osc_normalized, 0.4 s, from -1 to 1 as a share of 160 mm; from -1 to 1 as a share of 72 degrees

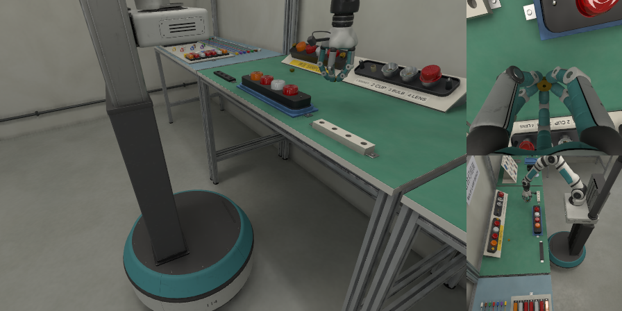R 545 -216 912, 0 0 -100, 87 48 0, 20, tips 0 -18 146, 17 -5 146, 11 14 146, -11 14 147, -17 -6 147. Base. Camera -92 -882 1167, 31 79 -53, 92 -40 -6

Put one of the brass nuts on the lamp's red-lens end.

[-0.534, 0.136, -0.023, 0.002, 0.002, 0.049, 0.93, 0.000, 0.000, 0.000, 0.000, 0.000, 0.000, 0.000, 0.000, 0.000, 0.000, 0.000, 0.000, 0.000, 0.000, 0.000, 0.000, 0.000, 0.000]
